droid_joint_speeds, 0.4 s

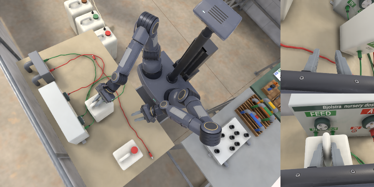R joints -44 25 -26 108 116 -21 68, 565 -95 218, 72 3 -69, 4 -100 0, 16. L joints 32 34 51 149 28 -48 158, 397 93 107, 74 -32 -59, 3 -86 51, 34. Torso joints 523. Base. Camera 650 204 1238, -31 -19 -93, -80 58 15

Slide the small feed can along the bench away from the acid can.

[-0.05, 0.05, -0.03, 0.01, -0.06, 0.02, 0.12, 1.00, 0.00, 0.00, 0.00, 0.00, 0.00, 0.01, 0.00, 0.69, -0.001, 0.000, 0.000, 0.000]
